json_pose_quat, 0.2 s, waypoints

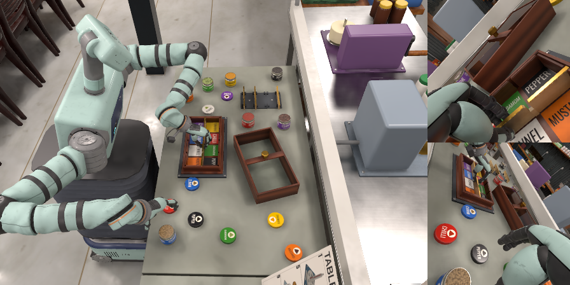R 350 -400 953, 0 0 -100, 70 71 0, 81, tips 13 -10 103, 20 89 104, 6 90 105. L 448 -26 835, 11 -2 -99, -99 -9 -10, 4, tips 13 -30 105, 21 -45 106, 6 -47 105. Base. Camera 574 -879 1873, -6 64 -77, 100 4 -5
{"right": {"position": [0.350, -0.400, 0.953], "rotation": [0.000, -0.380, -0.925, 0.000], "gripper": 0.081, "thumb": [0.013, -0.010, 0.103], "index": [0.020, 0.089, 0.104], "middle": [0.006, 0.090, 0.105]}, "left": {"position": [0.448, -0.026, 0.835], "rotation": [0.028, -0.736, 0.675, -0.046], "gripper": 0.004, "thumb": [0.013, -0.030, 0.105], "index": [0.021, -0.045, 0.106], "middle": [0.006, -0.047, 0.105]}, "base": [0.000, 0.000, 0.000]}

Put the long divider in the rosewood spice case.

{"right": {"index": [0.019, 0.089, 0.104]}, "left": {"position": [0.450, -0.024, 0.852], "gripper": 0.016, "thumb": [0.013, -0.022, 0.105], "index": [0.021, -0.055, 0.106], "middle": [0.006, -0.055, 0.105]}}
